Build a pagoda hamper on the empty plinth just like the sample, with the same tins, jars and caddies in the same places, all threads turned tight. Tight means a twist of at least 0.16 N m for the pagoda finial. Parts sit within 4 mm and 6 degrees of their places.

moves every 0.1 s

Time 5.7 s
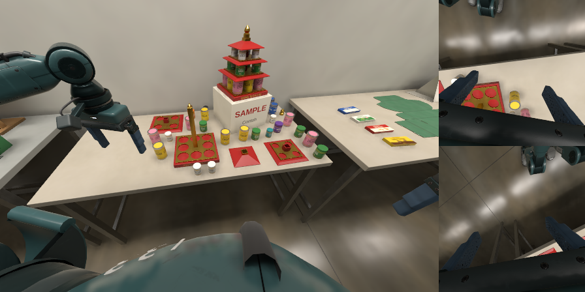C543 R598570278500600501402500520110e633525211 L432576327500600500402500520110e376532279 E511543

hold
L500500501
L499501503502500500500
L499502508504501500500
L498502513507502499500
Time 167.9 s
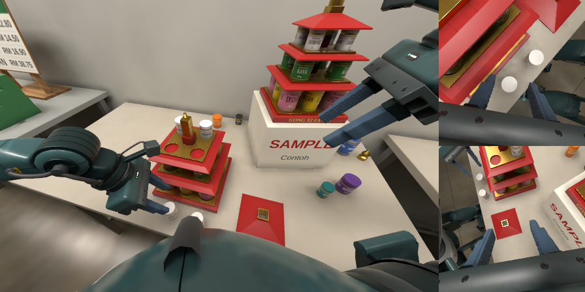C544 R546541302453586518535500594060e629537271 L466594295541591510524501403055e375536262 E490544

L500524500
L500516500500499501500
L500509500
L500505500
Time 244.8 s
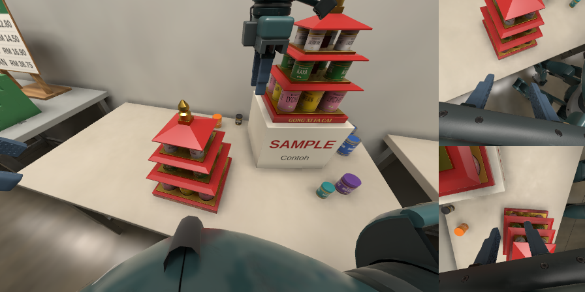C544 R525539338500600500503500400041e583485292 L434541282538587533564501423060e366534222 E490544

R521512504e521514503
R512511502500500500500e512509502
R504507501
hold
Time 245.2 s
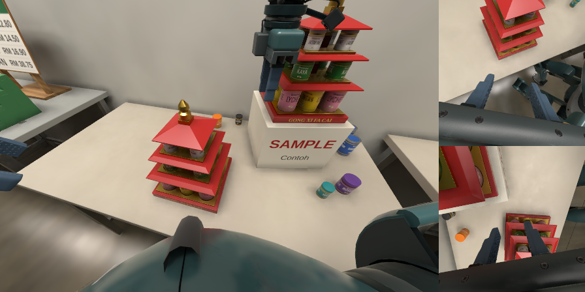C544 R529543339500600500503500400041e589489293 L434541282538587533564501423060e366534222 E490544

hold
hold
hold
hold
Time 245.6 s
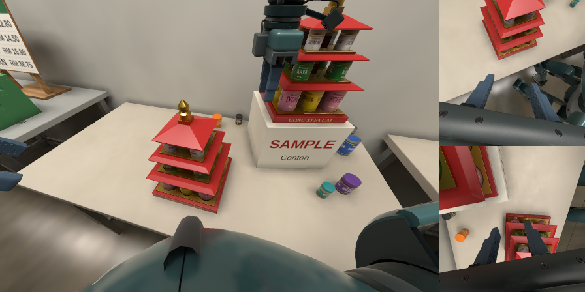C544 R529543339500600500503500400041e589489293 L434541282538587533564501423060e366534222 E490544

hold
hold
hold
hold
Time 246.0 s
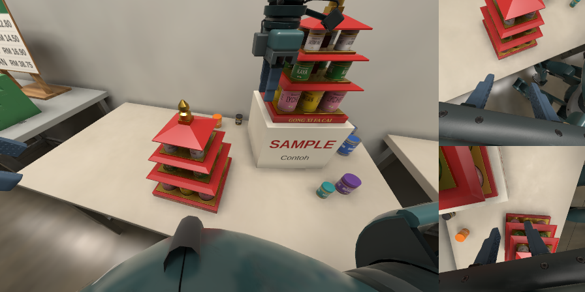C544 R529543339500600500503500400041e589489293 L434541282538587533564501423060e366534222 E490544

done
